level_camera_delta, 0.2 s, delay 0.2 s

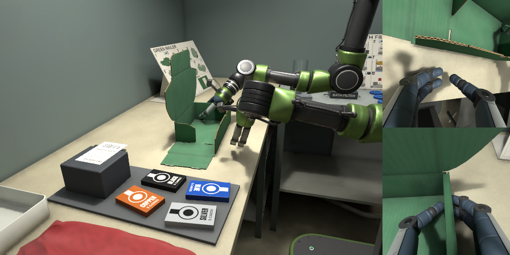R 30 366 1063, -67 70 26, 28 -8 96, 8, tips 0 -12 144, 12 14 148, -12 12 146. L 127 349 784, -14 88 46, 24 -42 88, 12, tips 0 15 145, 12 -15 147, -12 -14 147. Base. Camera 393, -2 37 93, 100 4 0

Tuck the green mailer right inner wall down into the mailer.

R509494499493501487537t500480501i500518499m500518500 L500500500500500500501t500499499i500500500m500500500 B500500500
